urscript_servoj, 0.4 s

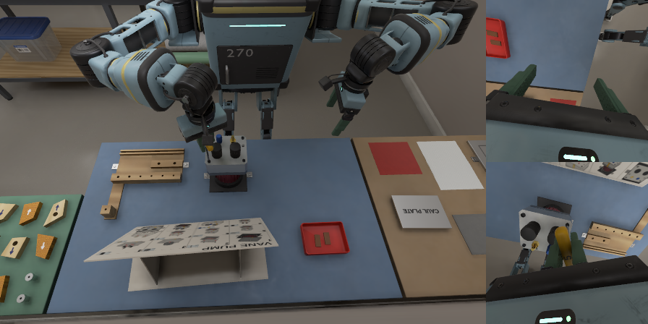R joints 112 36 -82 99 95 -100 -141, 484 -163 1088, 1 -1 -100, 43 -90 1, 15. L joints 129 53 -99 119 -73 87 149, 401 216 1096, -1 -8 -100, -99 11 0, 104. Torso joints 474. Base. Camera 880 -94 1643, -52 5 -85, 6 100 2
servoj([1.9540, 0.6205, -1.4343, 1.7304, 1.6570, -1.7427, -2.4648]) # right
rq_move(221) # right
servoj([2.2450, 0.9263, -1.7280, 2.0829, -1.2693, 1.5118, 2.6041]) # left
rq_move(14) # left
set_torso([0.474])
set_base([0.000, 0.000, 0.0000])

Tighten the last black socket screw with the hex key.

servoj([1.9387, 0.6232, -1.4399, 1.7339, 1.6401, -1.7305, -2.2544]) # right
rq_move(255) # right
servoj([2.2447, 0.9259, -1.7281, 2.0821, -1.2694, 1.5118, 2.6036]) # left
set_base([0.000, 0.000, 0.0001])
